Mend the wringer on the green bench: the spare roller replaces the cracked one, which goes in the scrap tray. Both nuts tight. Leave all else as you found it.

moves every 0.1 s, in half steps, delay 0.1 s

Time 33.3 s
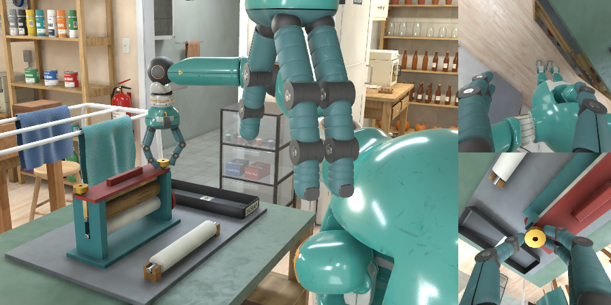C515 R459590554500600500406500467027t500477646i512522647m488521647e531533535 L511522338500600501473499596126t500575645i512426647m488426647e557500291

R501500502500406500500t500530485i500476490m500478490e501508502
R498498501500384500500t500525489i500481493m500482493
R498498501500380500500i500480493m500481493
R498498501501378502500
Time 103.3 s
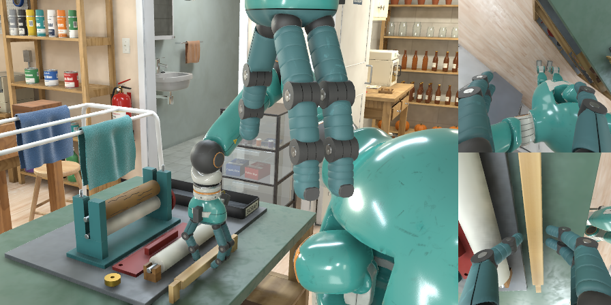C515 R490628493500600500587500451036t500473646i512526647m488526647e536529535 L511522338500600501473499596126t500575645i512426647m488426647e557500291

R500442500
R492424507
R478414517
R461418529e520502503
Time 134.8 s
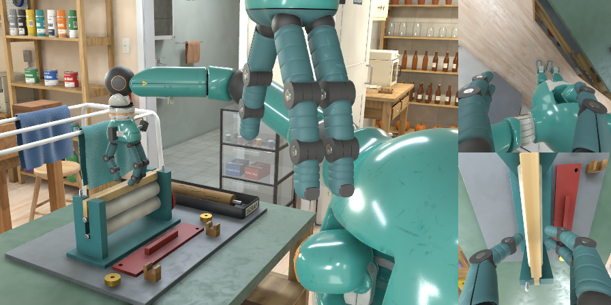C515 R439593529501600499588498452035t500473645i512525646m488525646e513538530 L511522338500600501473499596126t500575645i512426647m488426647e557500291

R524444486
R551464472
R573490459
R583518456500500500500
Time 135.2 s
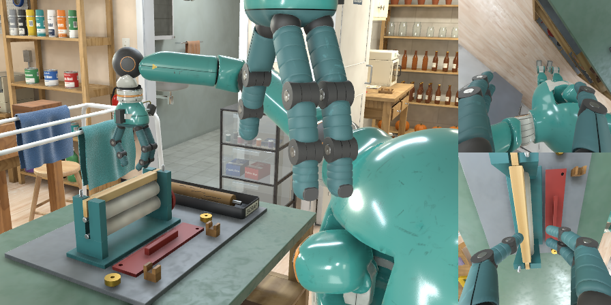C515 R447583525501600499588499452036t500473646i512526646m488526646e518534531 L510522338500600501473499596126t500575645i512426647m488426647e557500291

R575542458500500500500e570478514
R552568471
R529588482
R514598492
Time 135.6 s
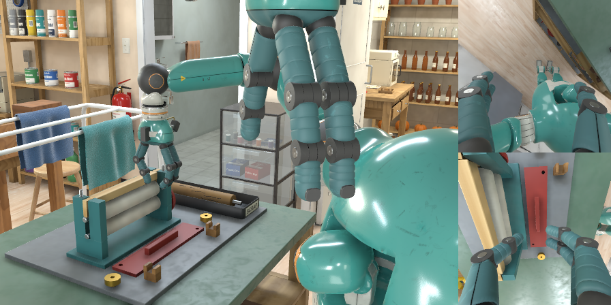C515 R461594517501600500588499452036t500473646i512526646m488526646e532529534 L511522338500600501473499596126t500575645i512426647m488426647e557500291

R507600496500500500500
R505592497
R503578498
R502554499
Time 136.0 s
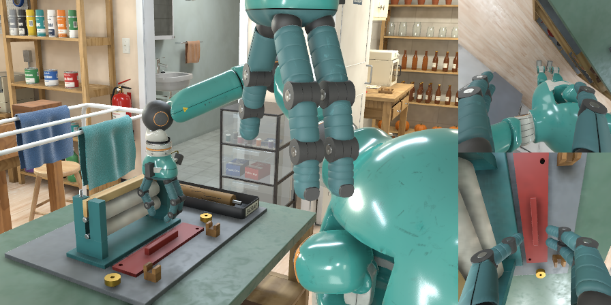C515 R462614516501600500588499452036t500473646i512526646m488526646e530530534 L511522338500600501473499596126t500575645i512426647m488426647e557500291

R500530500501500502500
R500514500
R502508499
hold
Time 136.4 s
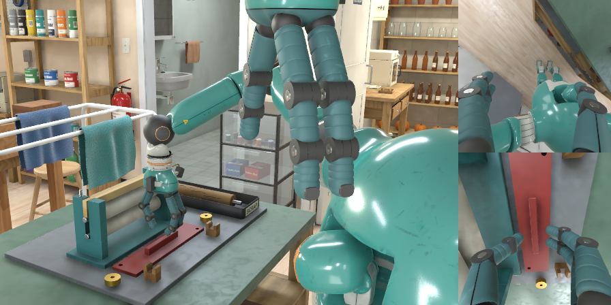C515 R462620516500600500588500452036t500473646i512526646m488526646e528532534 L511521338500600501473499596126t500575645i512426647m488426647e557500291

R500500500
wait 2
R500508500t500501500
R501516502t500508498i500494499m500494499
R501528502t500503500i500497500m500497500
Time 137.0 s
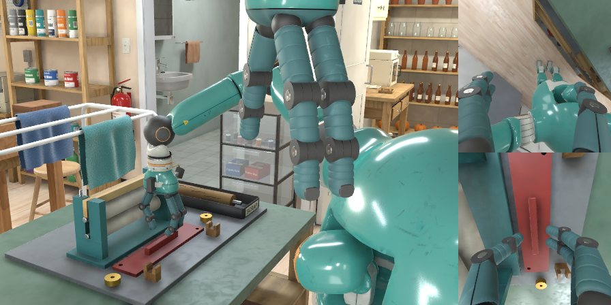C515 R462621516500600500588500452036t500473646i512526646m488526646e528532534 L511522338500600501473499596126t500575645i512426647m488426647e557500291

R498532501t500507498i500495499m500495499
R498528501t500515495i500489497m500489497
R500520500t500502500i500498500m500498500
R502510499t500495502i500502501m500502501
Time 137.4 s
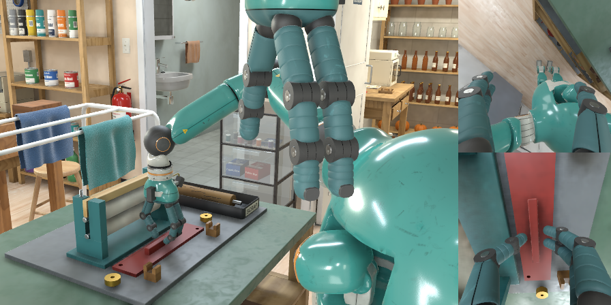C515 R462627516500600500588500452021t500482643i512520645m488520645e526533534 L511522338500600501473499596126t500575645i512426647m488426647e557500291

R502504499t500490503
Rt500494502
hold
Rt500504500i500497500m500497500
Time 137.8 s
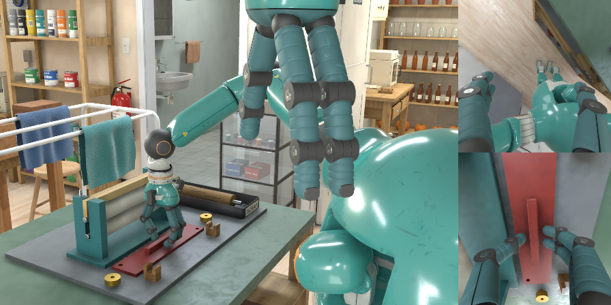C515 R463628516500600500588500452028t500477645i512522646m488521646e525534534 L511522338500600501473499596126t500575645i512426647m488426647e557500291

Rt500505500i500496501m500496501
Rt500506499i500496500m500496500
Rt500505500i500495500m500495500
Rt500505500i500495500m500495500
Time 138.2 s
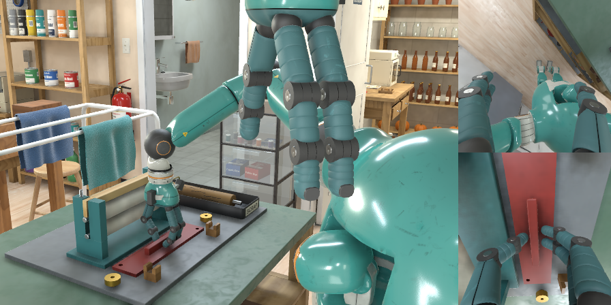C515 R463628516500600500588500452020t500482645i512518647m488518647e525534534 L511522338500600501473499596126t500575645i512426647m488426647e557500291

Rt500504500i500495500m500495500
Rt500505500i500495500m500495500
Rt500499500i500495500m500495500
Rt500501500i500499500m500499500
Rt500514494i500490496m500490496
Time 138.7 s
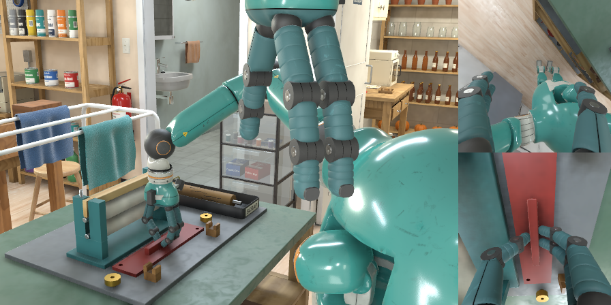C515 R463628516500600500588500452012t500484646i512513647m488513647e525534534 L511522338500600501473499596126t500575645i512426647m488426647e557500291

Rt500527486i500482491m500482491
Rt500533479i500475486m500475486
R500498500
R500488500t500532480i500475487m500475487
R500472500
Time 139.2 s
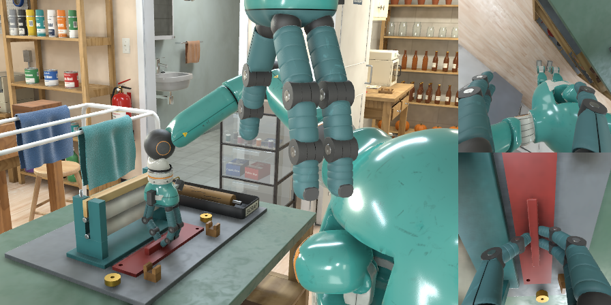C515 R462629516500600500588500452007t500487645i512512646m488512646e525534534 L510522338500600501473499596126t500575645i512426647m488426647e557500291

R500446500t500531481
R500420500
R500402500
R500396500
